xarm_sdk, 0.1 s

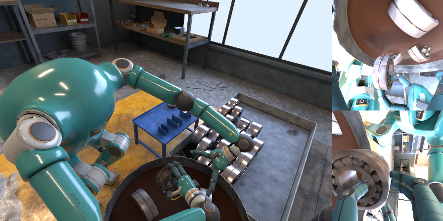R 499 -5 480, -69 68 -25, -18 17 97, 27, tips 0 -33 147, 12 11 143, -12 11 143. L 607 41 443, -63 -32 -71, 46 -89 -1, 126, tips 0 102 125, 12 -101 129, -12 -102 129. Base. Camera 585 -442 1114, -22 77 -60, 95 31 5
right.set_servo_cartesian([498.9, -5.0, 479.7, 104.3, 0.3, -134.5])
right.set_gripper_position(184)
right.move_thumb(0.0, -33.1, 146.6)
right.move_index(11.5, 11.2, 142.5)
right.move_middle(-11.5, 11.2, 142.9)
left.set_servo_cartesian([607.3, 40.8, 443.3, -179.4, 44.9, 28.0])
left.set_gripper_position(850)
left.move_thumb(0.0, 102.0, 125.5)
left.move_index(11.5, -101.3, 129.3)
left.move_middle(-11.5, -102.1, 128.7)
base.move(0.0, 0.0, 0.0)

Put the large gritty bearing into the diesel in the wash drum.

right.set_servo_cartesian([499.9, -5.3, 432.4, 109.4, 0.4, -134.5])
right.set_gripper_position(85)
right.move_thumb(0.0, 17.4, 120.5)
right.move_index(11.5, -9.3, 132.0)
right.move_middle(-11.5, -9.2, 131.9)
left.set_servo_cartesian([606.6, 40.6, 444.5, -179.4, 44.8, 27.9])
left.set_gripper_position(847)
left.move_thumb(0.0, 101.8, 125.7)
left.move_index(11.5, -102.0, 128.5)
left.move_middle(-11.5, -102.5, 128.6)
base.move(-0.2, 0.1, 0.0)
